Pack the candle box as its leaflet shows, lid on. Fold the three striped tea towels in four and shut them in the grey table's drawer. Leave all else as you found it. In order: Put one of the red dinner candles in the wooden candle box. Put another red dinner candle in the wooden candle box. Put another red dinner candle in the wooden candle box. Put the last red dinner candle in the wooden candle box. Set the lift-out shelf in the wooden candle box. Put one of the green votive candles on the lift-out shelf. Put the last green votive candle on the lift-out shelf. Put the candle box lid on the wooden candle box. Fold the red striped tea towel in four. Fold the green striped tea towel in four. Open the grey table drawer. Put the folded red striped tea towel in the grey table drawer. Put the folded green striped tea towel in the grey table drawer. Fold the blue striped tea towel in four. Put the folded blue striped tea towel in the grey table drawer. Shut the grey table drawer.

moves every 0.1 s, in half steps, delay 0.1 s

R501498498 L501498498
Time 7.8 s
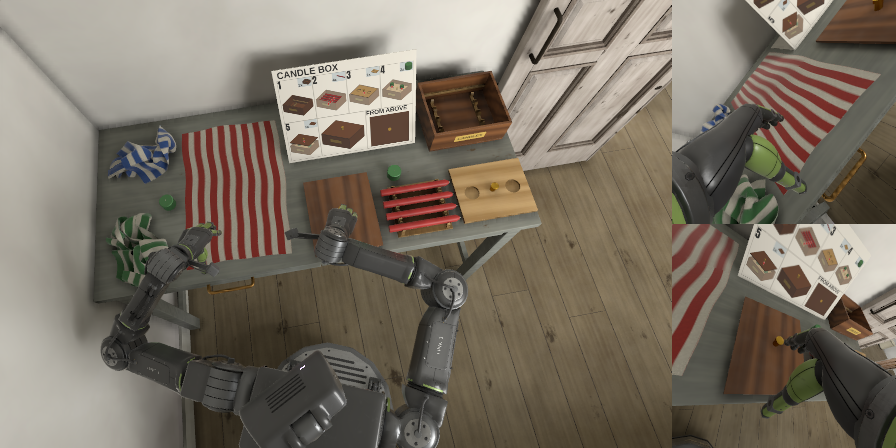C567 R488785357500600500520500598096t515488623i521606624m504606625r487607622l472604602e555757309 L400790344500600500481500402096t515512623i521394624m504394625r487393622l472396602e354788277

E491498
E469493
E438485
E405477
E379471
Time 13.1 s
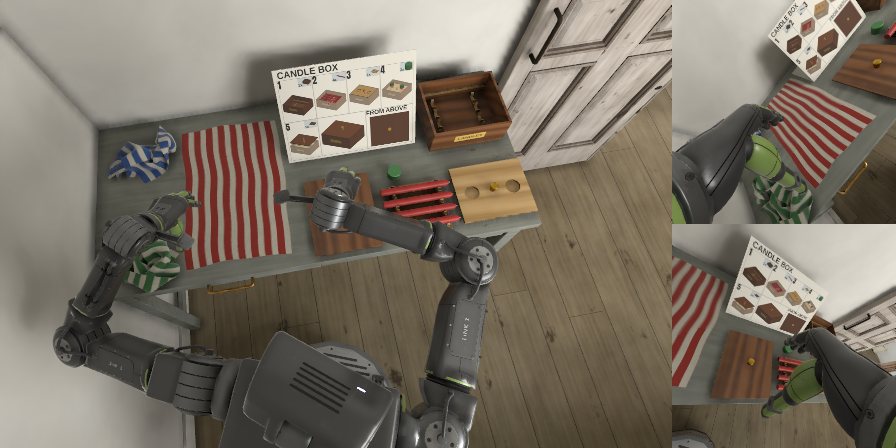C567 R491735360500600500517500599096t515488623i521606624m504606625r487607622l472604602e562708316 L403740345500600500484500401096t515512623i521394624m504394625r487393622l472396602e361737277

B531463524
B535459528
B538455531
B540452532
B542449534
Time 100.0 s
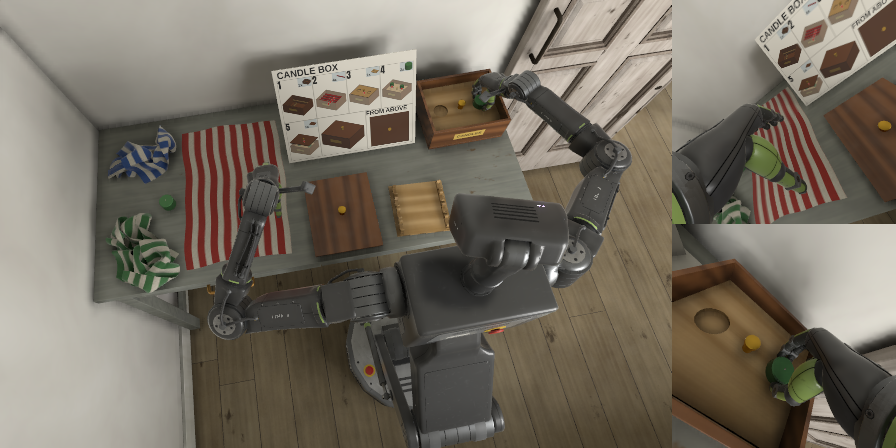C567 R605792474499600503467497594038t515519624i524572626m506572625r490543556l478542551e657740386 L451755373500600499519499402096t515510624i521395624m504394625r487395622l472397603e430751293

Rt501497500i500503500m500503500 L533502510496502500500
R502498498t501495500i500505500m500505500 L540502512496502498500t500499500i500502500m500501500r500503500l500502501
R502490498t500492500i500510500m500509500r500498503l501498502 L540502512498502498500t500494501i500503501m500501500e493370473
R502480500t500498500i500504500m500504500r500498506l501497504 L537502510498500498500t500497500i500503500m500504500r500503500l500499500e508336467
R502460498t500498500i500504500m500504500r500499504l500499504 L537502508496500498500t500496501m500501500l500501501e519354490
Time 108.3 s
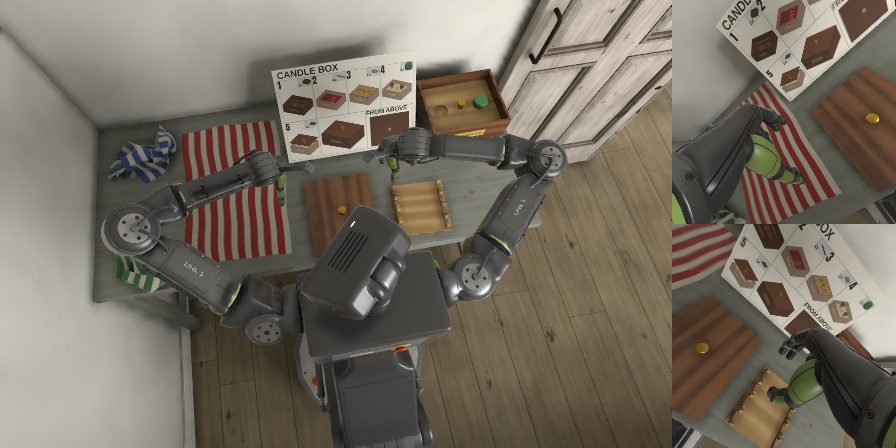C567 R525763395505598481472520594055t515512624i524582626m506582625r490540566l478539560e606720374 L452763381502598480508480402092t515507625i523400626m506401626r489453596l478450599e397685319

hold
hold
Lr500500498
Ll501500498
hold
L499498498
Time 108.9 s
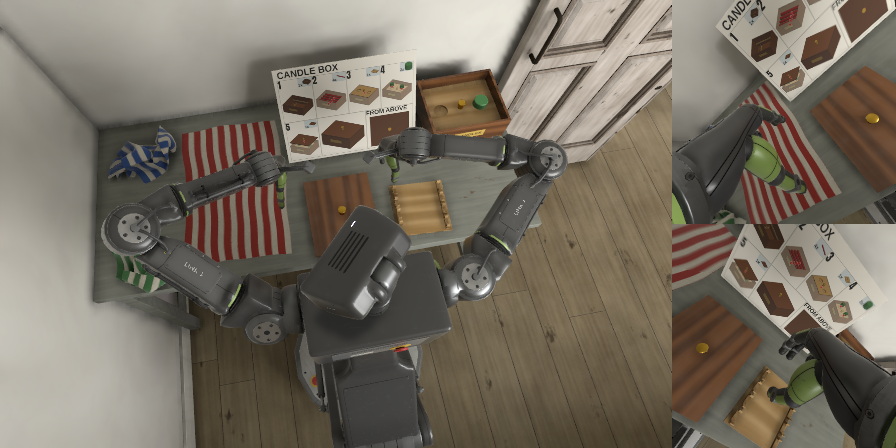C567 R525763395505598481472520594055t515512624i524582626m506582625r490540566l478539560e607720374 L452763381502598480508480402096t515512623i523399626m506394625r490460567l479462562e397685319

L491496501501498502500l500499499
L479490504504496502500
L467484507507494503500e493496478
L453480509508490505500l500499499e493492471
L443476511508488505500e490494466
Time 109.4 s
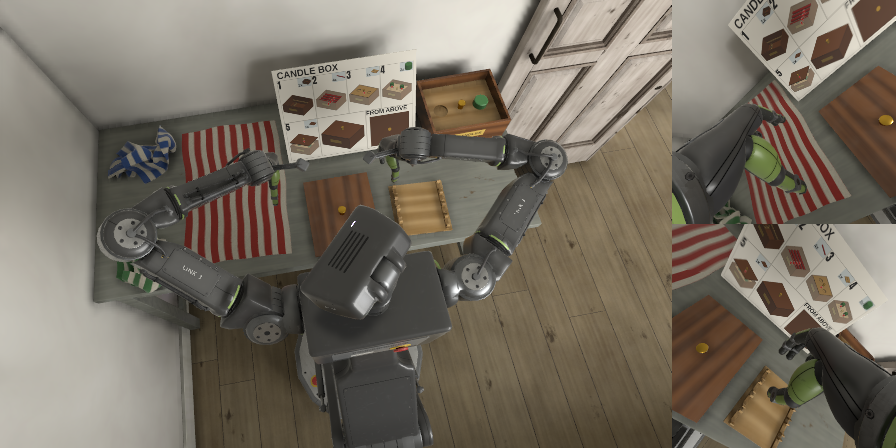C567 R525763395505598481472520594055t515512624i524582626m506582625r490540566l478539560e607720374 L445760383500599484514484402096t515512623i523399626m506394625r490460567l479461560e396685315

L430472510509486506500l500500499e487496458
L417466509512484507500e485498452
L406462506513482508500e484500446
L398462502514480507500e483504442
L393464494513478506500e483510437
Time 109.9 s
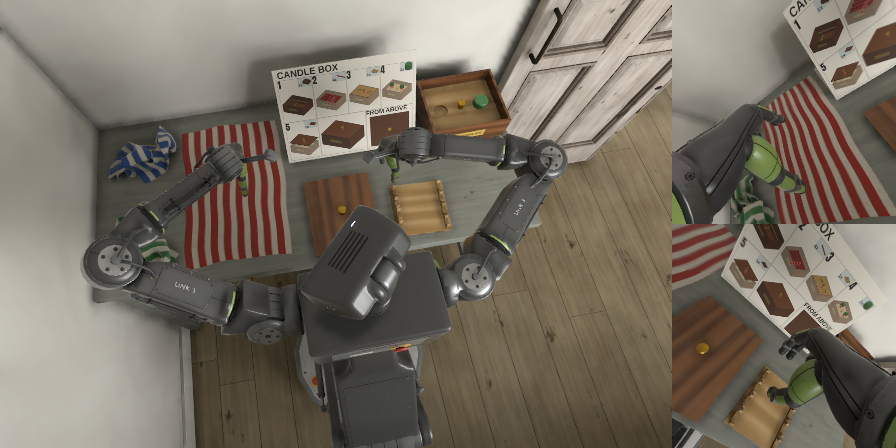C567 R525763395505598481472520594055t515512624i524582626m506582625r490540566l478539560e607720374 L420751386497600495530496405096t515512623i523399626m506394625r490460567l478461559e391685300

L388466485512476504500e482516436
L386470479512476504500e482524436
L387476474512478504500e482532436
L390486467510480501500e481538438
L395496464507480500500e480544444
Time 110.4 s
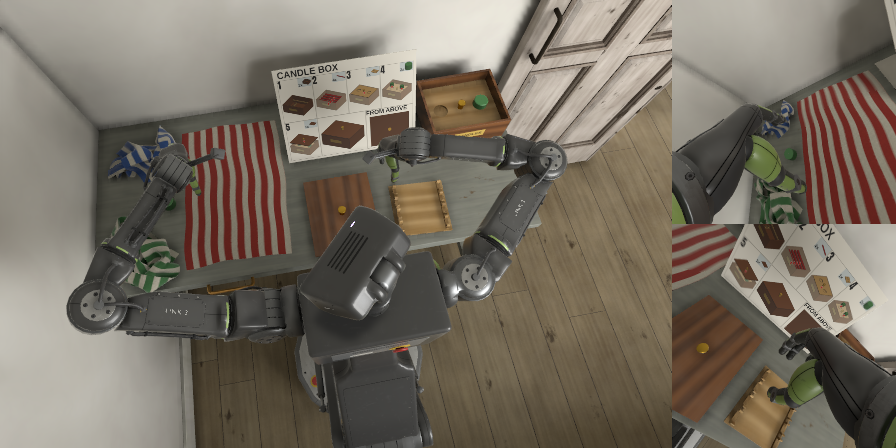C567 R525763395505598481472520594055t515512624i524582626m506582625r490540566l478539560e607720374 L389744380495600505550507414096t515512623i523398626m506394625r490460567l478461559e385693282

L404508463506482498500e481550453
L415520465505484497500e483556459
L425528470505488497500e484560468
L439536476502490496500e483564478
L451542484501494494500e483564489
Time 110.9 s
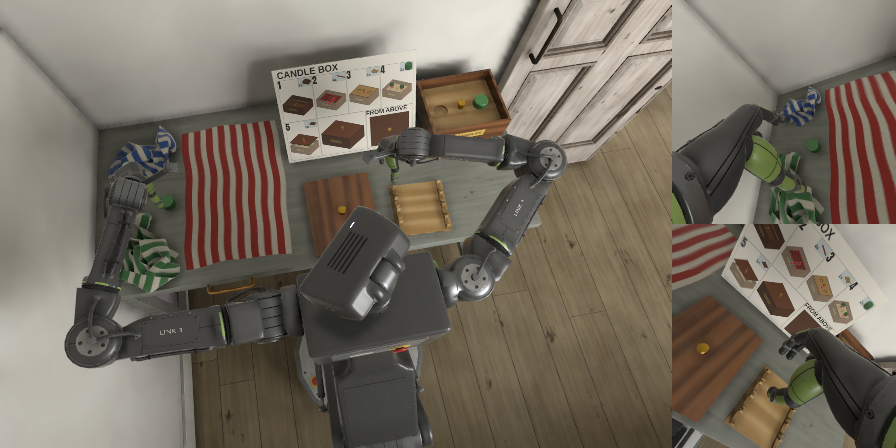C567 R525763395505598481472520594055t515512624i524582626m506582625r490540566l478539560e606720374 L365751372499599510562509422096t515512623i523398626m506394625r490460567l478461559e380710271

L465548494499498496500e486560500
L476550504498500497500e487560509
L486546512498504497500e488554515
L495544518498506497500e489550519
L501540523497508499500e490544528
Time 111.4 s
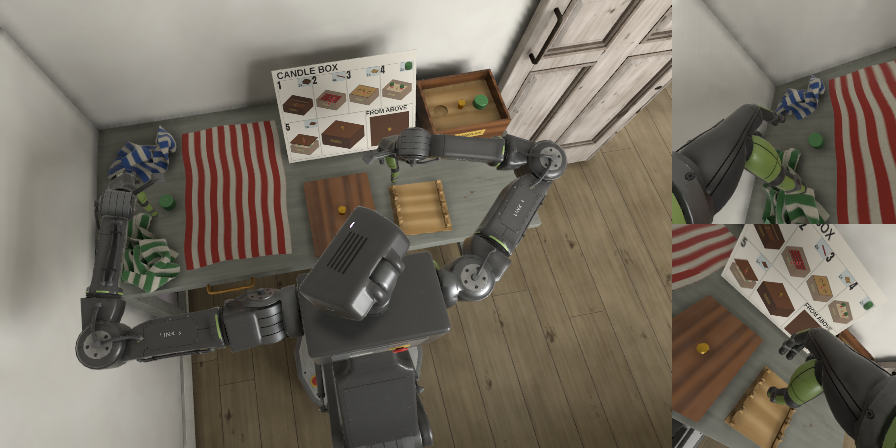C567 R525763395505598481472520594055t515512624i524582626m506582625r490540566l478539560e607720374 L359765374504600509560505420096t515512623i523398626m506394625r490460567l478461559e376725274

L506534527497510502500e494538530
L510528529497510502500e495534532
L511524528497510502500e495526529
Re499496498 L513518527496510505500e498516530
L515512526497508507500e495514529
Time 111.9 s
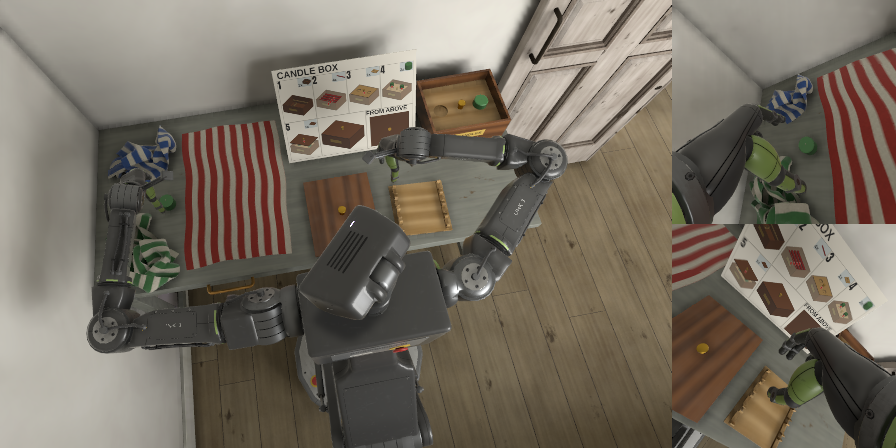C567 R525763395505598481472520594055t515512624i524582626m506582625r490540566l478539560e607720374 L361774382503600504552502415096t515512623i523398626m506394625r490460567l478461559e375733283

L514506525499508506500e496510527
L510506520498508504500e498506523
L508502516499506503500e499504517
L508502509499504503500e499502510
L505498504
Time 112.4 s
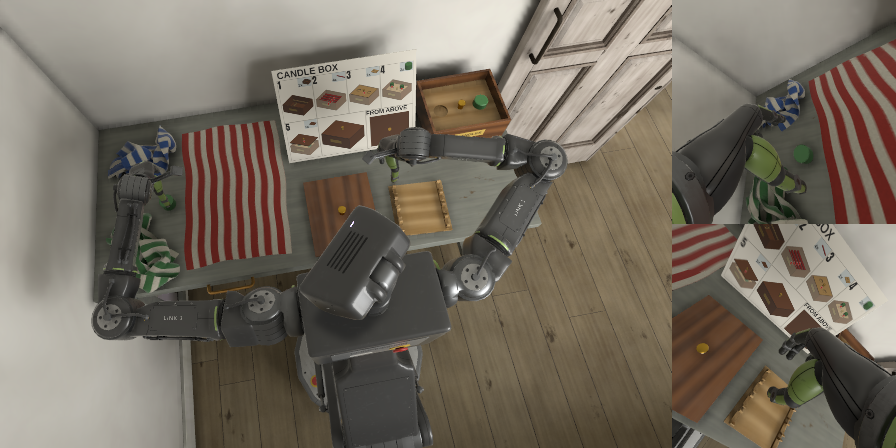C567 R525763395506598481472520594055t515512624i524582626m506582625r490540566l478539560e607720374 L363776387499600503547503412096t515512623i523398626m506394625r490460567l478461559e375735288

L503496501
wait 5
L504496499
hold
hold
hold
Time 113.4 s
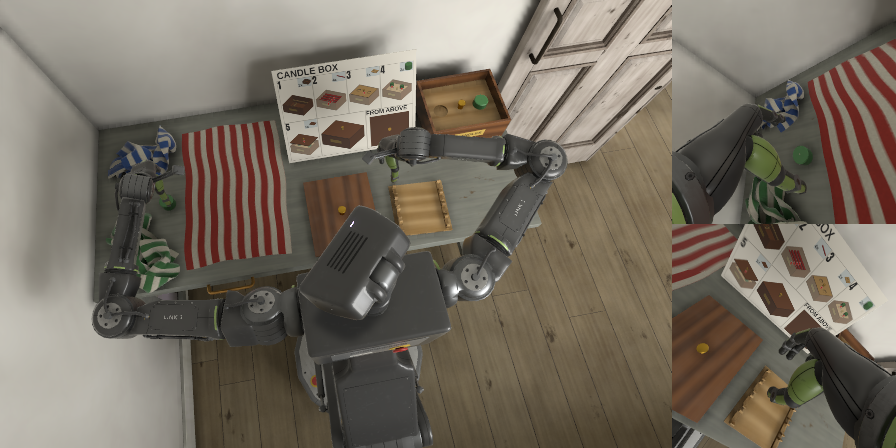C567 R525763395506598481472520594055t515512624i524582626m506582625r490540566l478539560e607720374 L363775388499600503547503412096t515512623i523398625m506394625r490460567l478461559e375735288

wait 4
L499500498t500499501i500498499m500501500
L497504499t500495502i500502500m500505500
L493512500
L487518499t500492501i501500499m500505500
L483522499t500495500m500505500
L481526500t500491500i501503498m500510500
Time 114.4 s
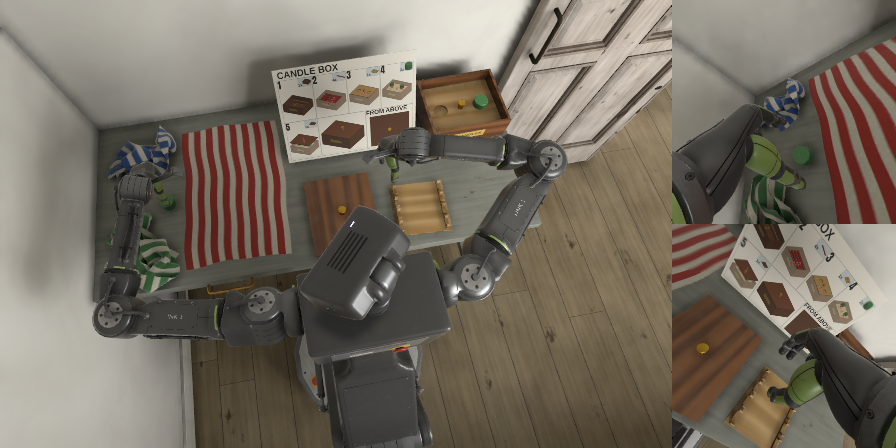C567 R525763395506598481472520594055t515512624i524582626m506582625r490540566l478539560e607720374 L360779388499600503547503412088t515505625i523404627m506400625r490460567l478461559e375736289

L484530501t500497500i500503498m500510500
L487530502t500491500i500492498m500509500
L493530500t500496500
L496530498t500492500m500505500
L499530498t500497500m500504500
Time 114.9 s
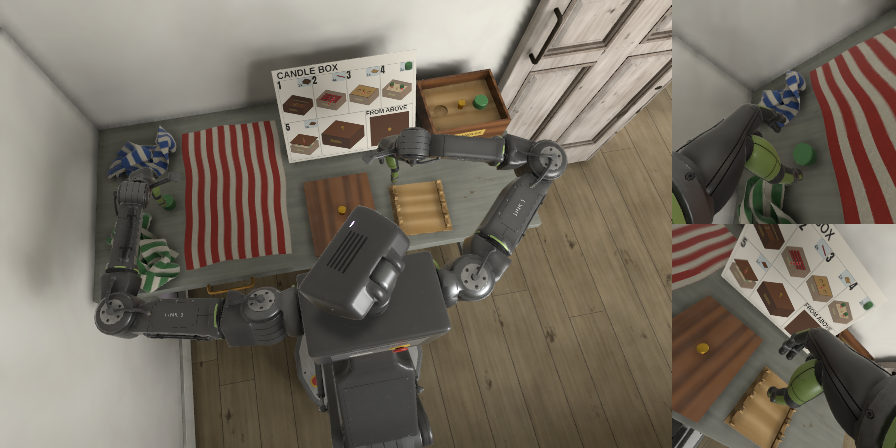C567 R525763395506598481472520594055t515512624i524582626m506582625r490540566l478539560e607720374 L356788388499600503547503412076t515495625i524397625m506412625r490460567l478461559e375738289

L502526499t500497500m500504500
L502516499t500497500
L502508499i500503501m500502500r500500499
L502502499t501486499i499509502m500507499r500500497l501500498
Lt500499500i500510500m501500500r500499500l501500500
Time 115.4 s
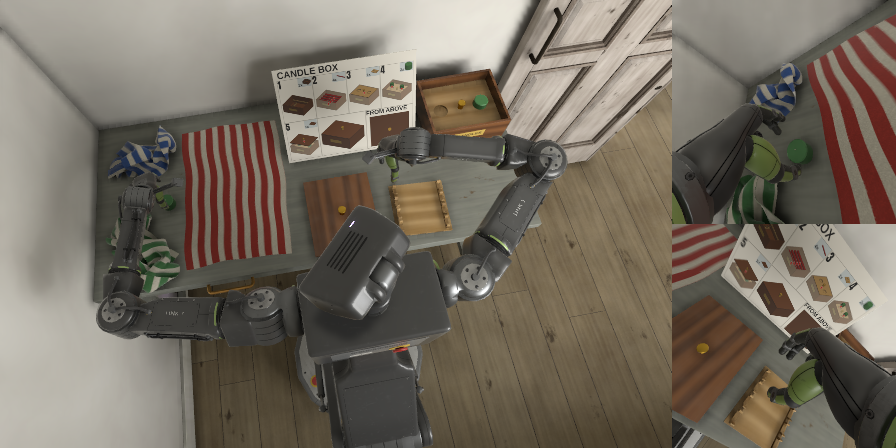C567 R525763395506598481472520594055t515512624i524582626m506582625r490540566l478539560e607720374 L356794389499600503547503412067t515490625i524398626m506417625r490460566l478461559e375739290

Li500509499m500498500
Li500506498r500500501l500500501
Li500509500m500499500
L502502499t500493500i500500501m500503500r500500499
L502508499t500499500i500505500m500501500r500499500
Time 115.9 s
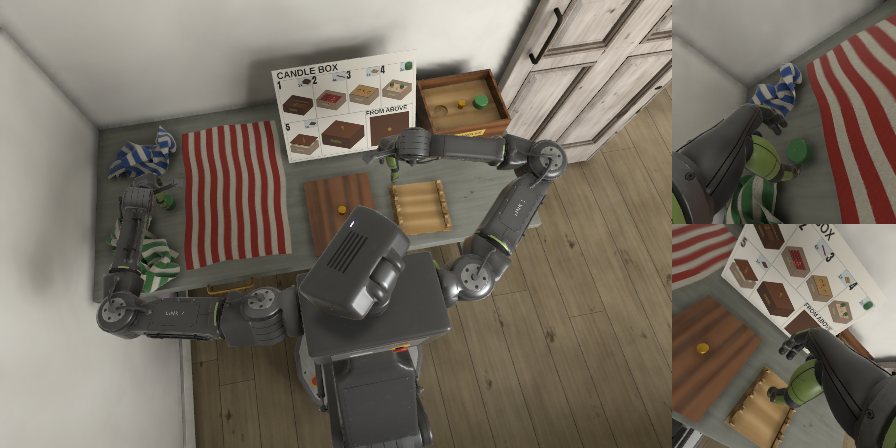C567 R525763395506598481472520594055t515512624i524582626m506582625r490540566l478539560e607720374 L356794388499600503547503412059t515489625i523414625m506417625r490460566l479461559e375739290

L502518499t500498500i500502500m500502500r500499500
L502528499t501492499i500508499m500505499r500500498l500499498
L502532499t500501500i501500500m500501500r500501500l500500501
L502530499t500495499i500503500m500503500r500500499l500500499
L502522499t499505500m500498501r500500501l500500501
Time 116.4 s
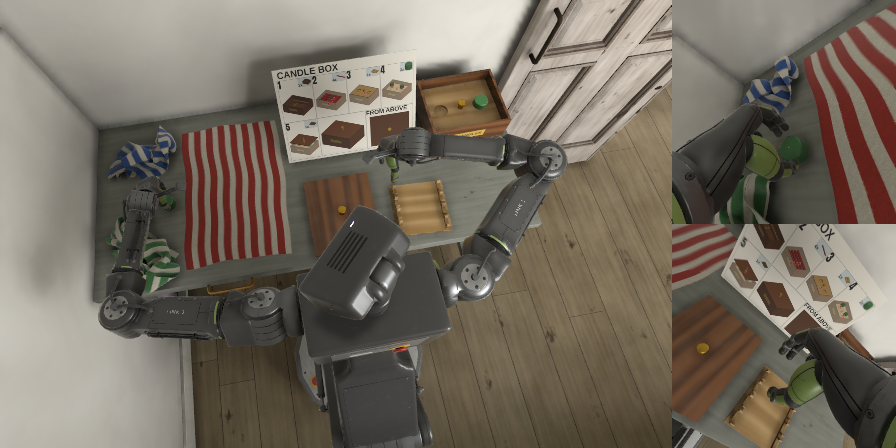C567 R525763395506598481472520594055t515512624i524582626m506582625r490540566l478539560e607720374 L356802389499600503547503412049t515483624i524417625m506421625r490460565l479461559e375741291

L502510499t500503500
L502502499m500498500
hold
hold
Lt500495500i500505500m500505500
hold
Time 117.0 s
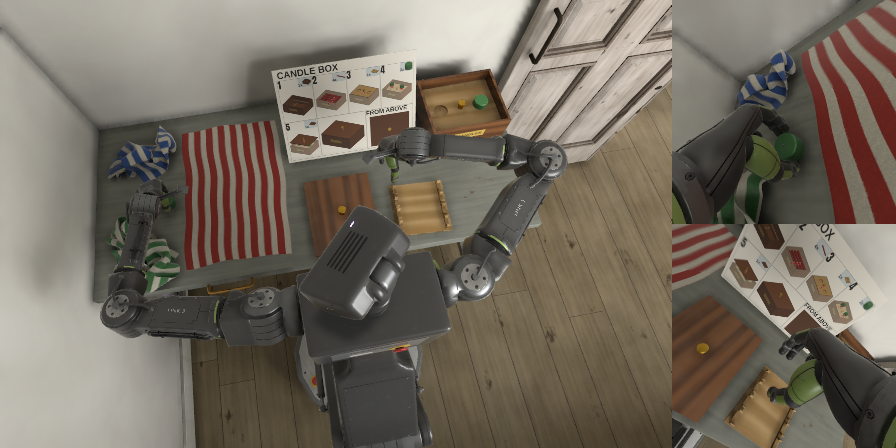C567 R525763395506598481472520594055t515512624i524582626m506582625r490540566l478539560e607720374 L355804389499600503547503412052t515486624i524419626m506420625r490460566l478461559e375741291

Lt500495500i500505500m500505500
Lt500496500i500505500m500505500
Lt500496500i500506500m500505500
Lt500501500i500506500m500501500
Lt500496499i500502499m500501499
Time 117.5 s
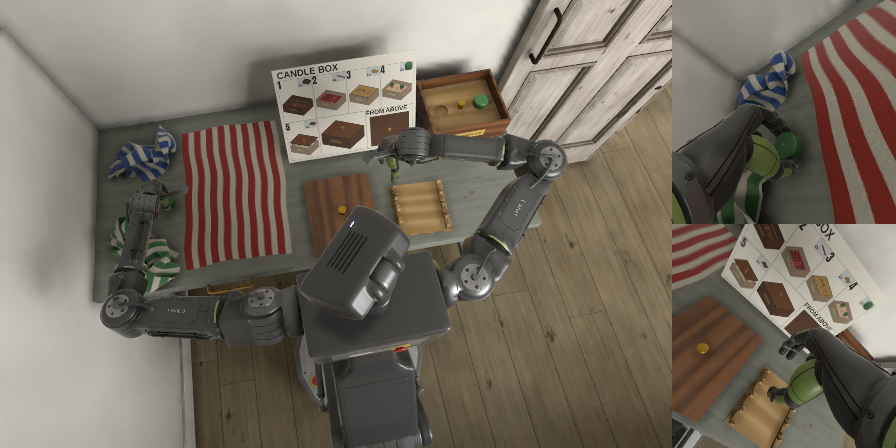C567 R525763395506598481472520594055t515512624i524582626m506582625r490540566l478539560e607720374 L355804389499600503547503412039t515482625i524427626m506427626r490460566l478461559e375741291

Lt501490498i500503499m500503499r500500498l501500498
Lt501485497i499504498m500506498r500500497
Lt501490498i499504499m500504499l501500497
Lt501490499i499505499m500505499r500500497
Lm500506499r500500497l500500498
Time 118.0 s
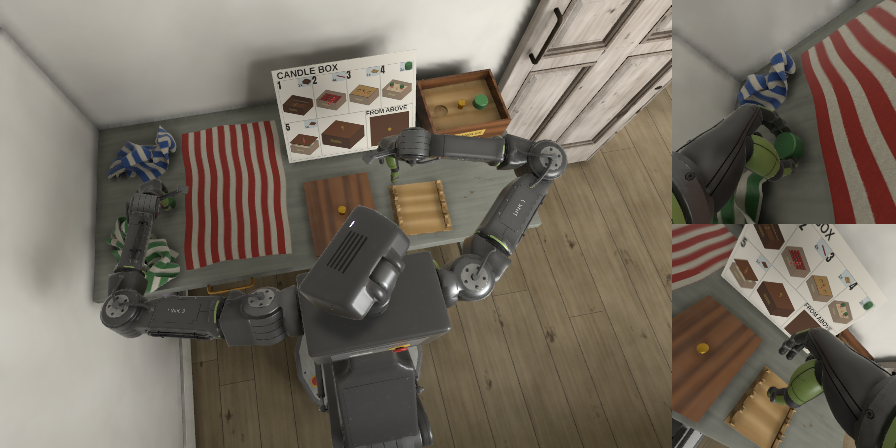C567 R525763395506598481472520594055t515512624i524582626m506582625r490540566l478539560e607720374 L355804389499600503547503412038t515480624i524427625m506427625r490460563l479461557e375741291

Li500506500r500500497l500500498
Lt501489498r500500497l500500498
Li499506499l500499498
Lt501488498r500499497l500499498
Ll500499498
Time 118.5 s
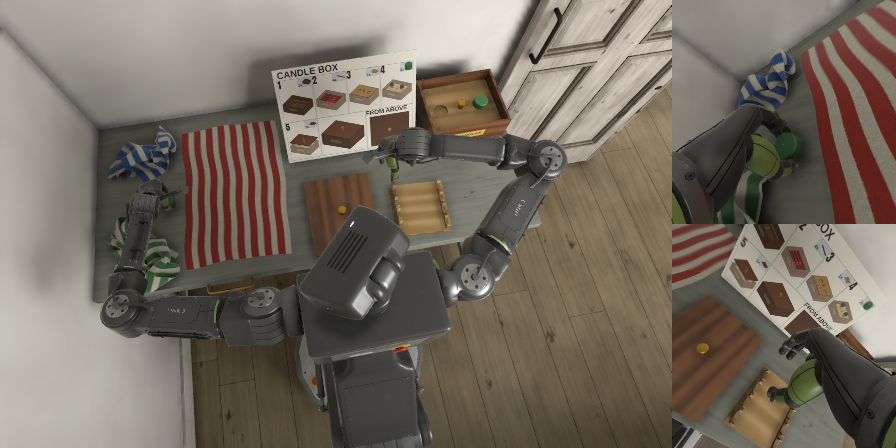C567 R525763395506598481472520594055t515512624i524582626m506582625r490540566l478539560e607720374 L355804389499600503547503412038t515480624i524428625m506428625r490460558l479460553e375741291

Lt501487498m500506498l500499498
L503488498r499499499
L504476499i499506499l500499499
L507456500r499499499
L509440499t501486497i499507499r500498499
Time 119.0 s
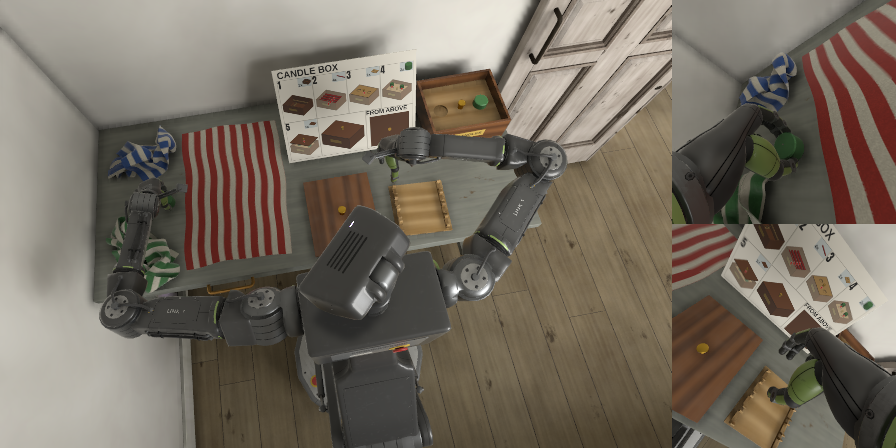C567 R525763395506598481472520594055t515512624i524582626m506582625r490540566l478539560e607720374 L356800389499600503547503412037t515480624i524428625m506428625r490458556l478458551e375740290

L512428500
L517422501m500507498
L534432501500504500500t501486497
L550448500500508500500
L567462499500510500500
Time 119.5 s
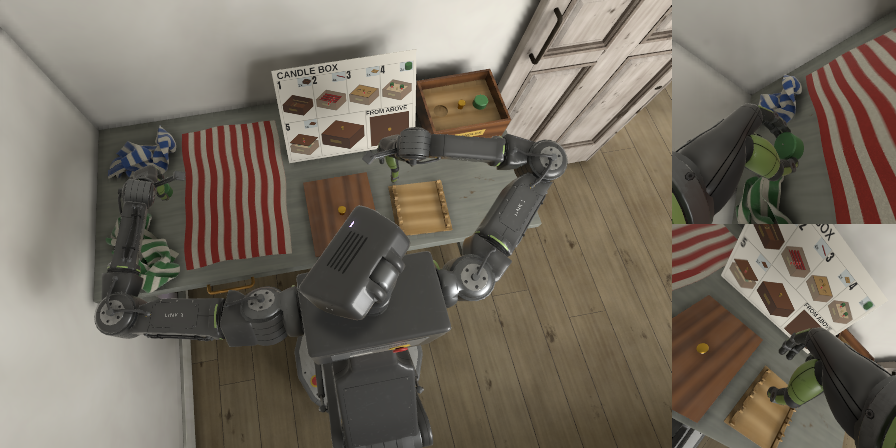C567 R525763395506598481472520594055t515512624i524582626m506582625r490540566l478539560e607720374 L363782389499600503544503410037t515480624i524427626m506428625r490457556l478458551e375737289

L577472500500510500500
L584478500498512501500
L585478502500512500500
L584476500500512500500e499494517
L584476500499512498500e500498519
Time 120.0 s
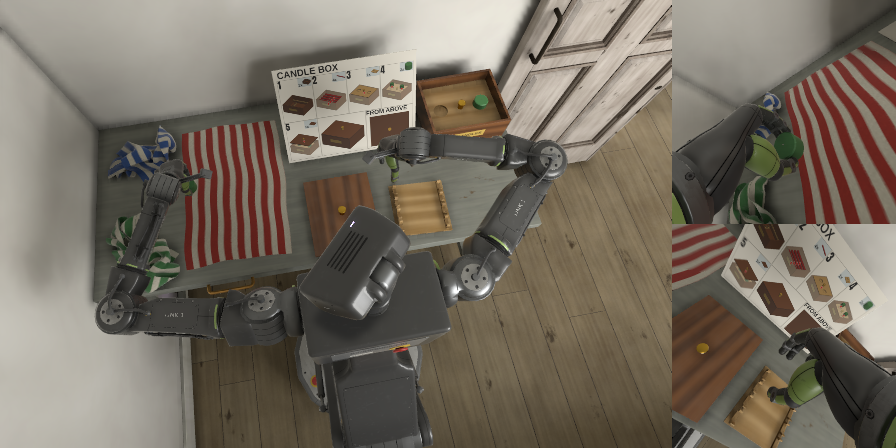C567 R525763395506598481472520594055t515512624i524582626m506582625r490540566l478539560e607720374 L386776390498600503534503406037t515480624i524427626m506428625r490457556l478458551e375737291

L583476498499512498500
L584480500500512500500
L584478500500512500500
L581478500499512498500
L574478499500510500500
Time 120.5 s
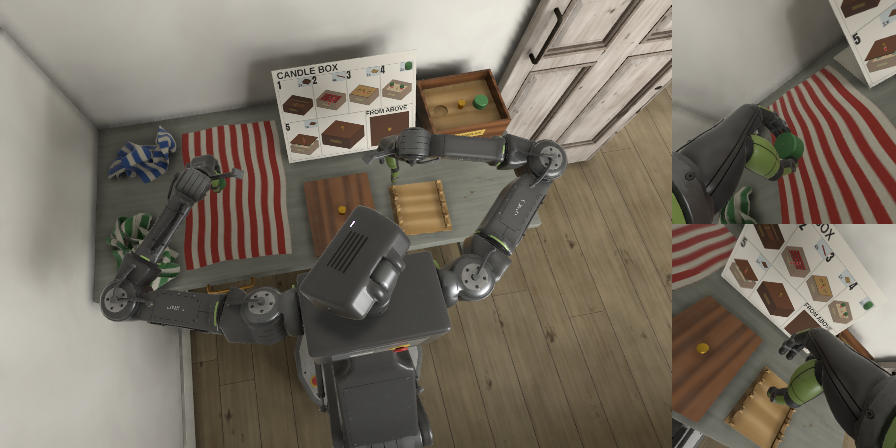C567 R525763395506598481472520594055t515512624i524582626m506582625r490540566l478539560e607720374 L408770390499600503524503403037t515480624i524427626m506428625r490457556l478458551e376738300

L564482499500508500500
L545486499500506500500
L528490499500504500500
L513494498
hold
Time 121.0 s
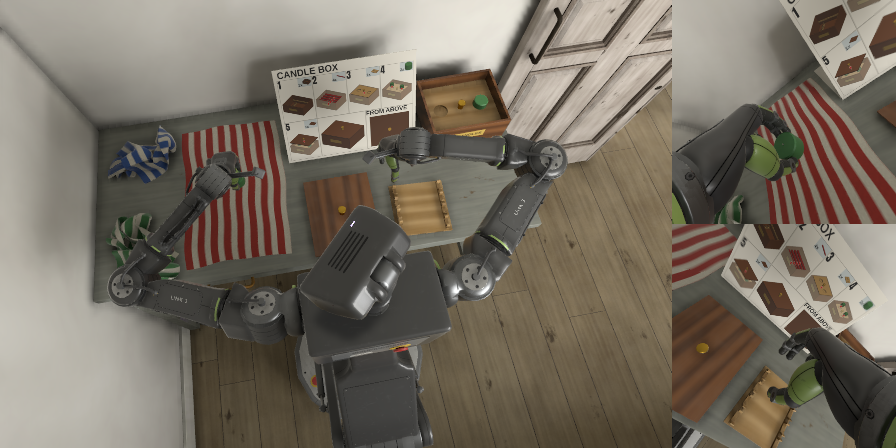C567 R525763395506598481472520594055t515512624i524582626m506582625r490540566l478539560e607720374 L419768390499600503519503402037t515480624i524427626m506428625r490457556l478458551e377740307

L502498499
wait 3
B500498500
B500491500
B500481500
B501471500
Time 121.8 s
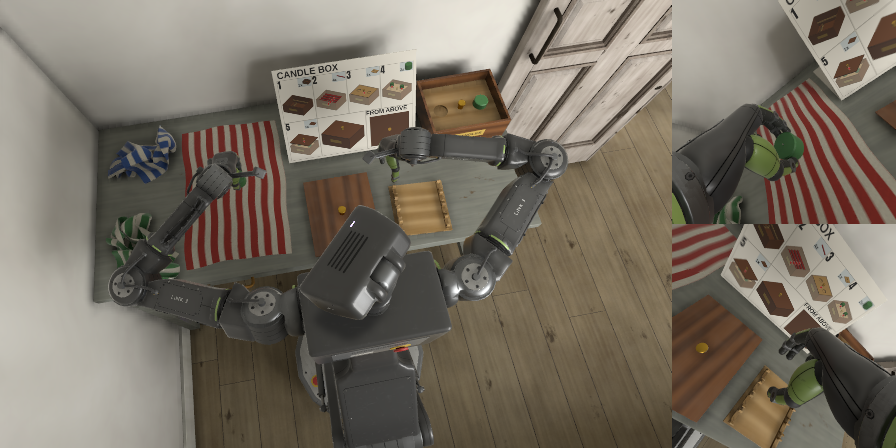C567 R527763396506598481472520594055t515512624i524582626m506582625r490540566l478539560e611720375 L420768391500600503519503402037t515480624i524427626m506428625r490457556l478458551e381740308

B501463499
B501455499
B501448500
B502442500
B502439499
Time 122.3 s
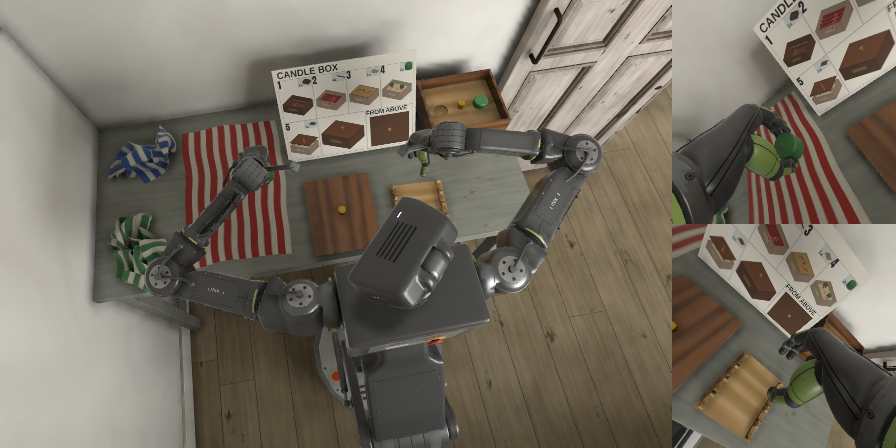C567 R551763401506598481472520594055t515512624i524582626m506582625r490540566l478539560e636720380 L445768396499600503519503402037t515480624i524427626m506428625r490457556l478458551e407740314

B501437499
B501436499
B502437500
B502439500
B501442499
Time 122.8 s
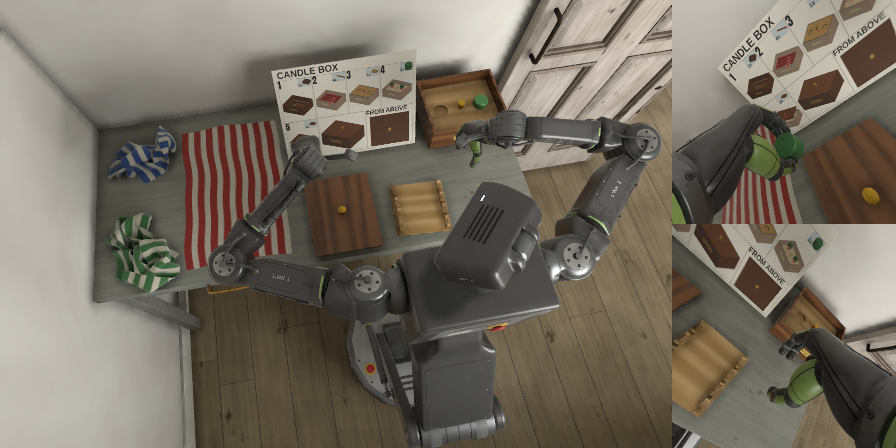C567 R586763408505598481472520594055t515512624i524582626m506582625r490540566l478539560e670720388 L480768404499600503518503402037t515480624i524427626m506428625r490457556l478458551e441740321

B501447499
B501454499
B501462500
B501471500
B501480500
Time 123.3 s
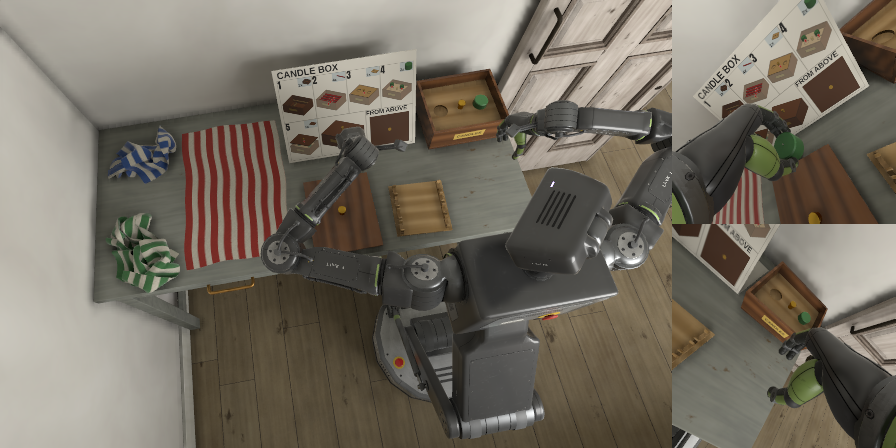C567 R613763414505598481472520594055t515512624i524582626m506582625r490540566l478539560e694720393 L506767410499600503518503402037t515480624i524427626m506428625r490457556l478458551e464740326

B500489500
hold
hold
hold
hold
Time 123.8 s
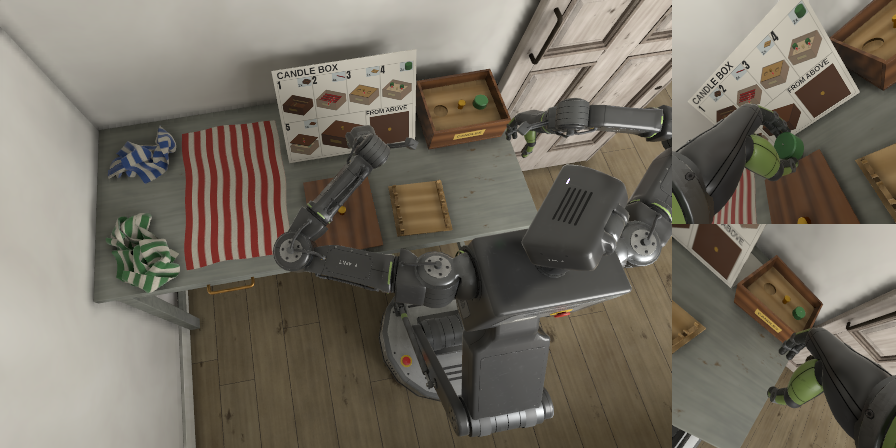C567 R615763414505598481472520594055t515512624i524582626m506582625r490540566l478539560e697720393 L509768410499600503518503402037t515480624i524427626m506428625r490457556l478458551e467740327

hold
hold
hold
hold
L507498500
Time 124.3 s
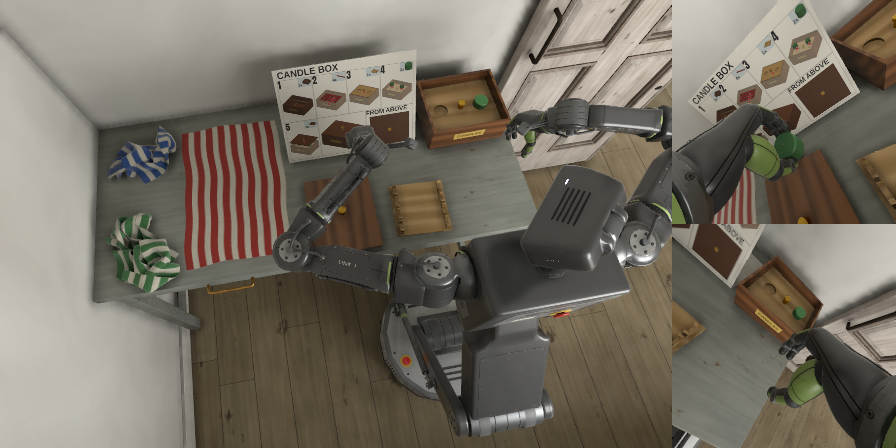C567 R616763415505598481472520594055t515512624i524582626m506582625r490540566l478539560e697720393 L509768410499600503518503402037t515480624i524427626m506428625r490457556l478458551e467740327

L519498504500502500500
L535498510500504500500
L549496513500506500500
L562496517500508500500
L568498520500510500500
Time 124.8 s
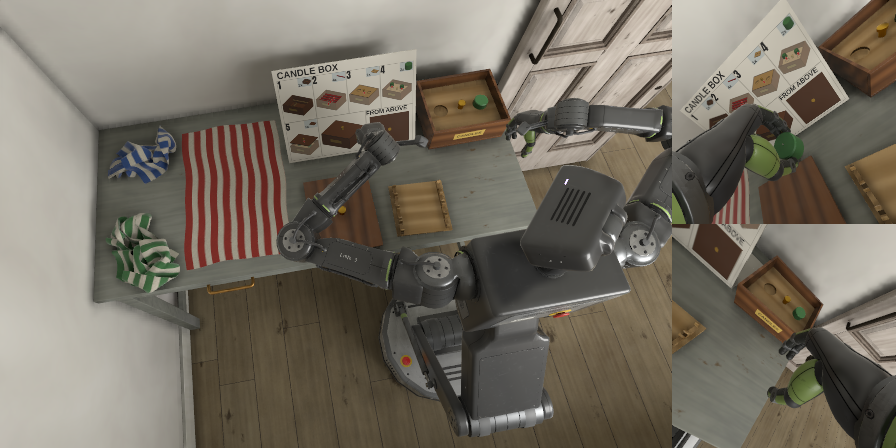C567 R616763415505598481472520594055t515512624i524582626m506582625r490540566l478539560e697720393 L520768414500600503514503401037t515480624i524427626m506428625r490457556l478458551e470742337

L571500520500510500500
L571498520500508500500
L571496520500508500500
L573498519500510500500
L571498520501510502500e539500556
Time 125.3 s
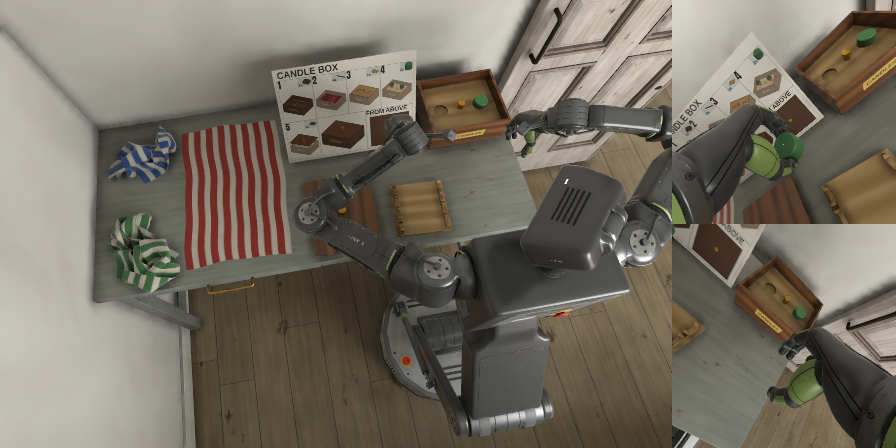C567 R616763415505598481472520594055t515512624i524582626m506582625r490540566l478539560e697720393 L539768420500600503505503400037t515480624i524427626m506428625r490457556l478458551e480744354

L571498520502508499500e543498553
L571498520502508499500e543500551
L569498521500510500500t500486498
L564498525500510500500
L558500529502508499500
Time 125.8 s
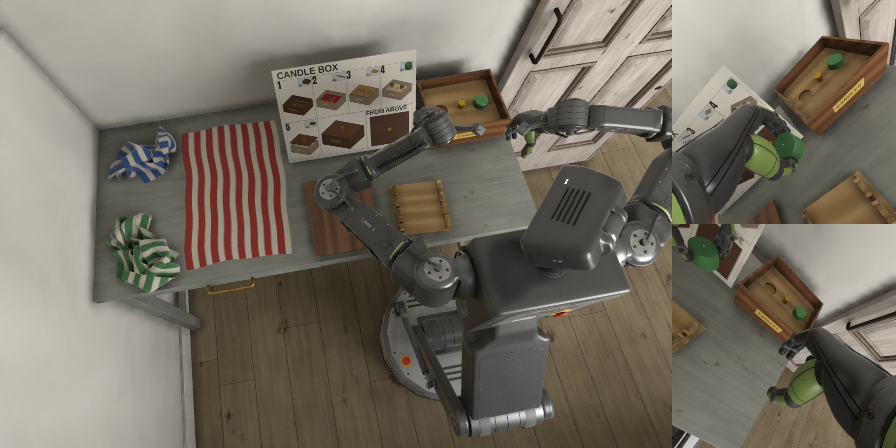C567 R616763415505598481472520594055t515512624i524582626m506582625r490540566l478539560e697720393 L558768427500600503496503400037t515480625i523428626m506428625r490457556l478458551e492744368

L547502541
L535504553
L525506560
L520508566
L516508568
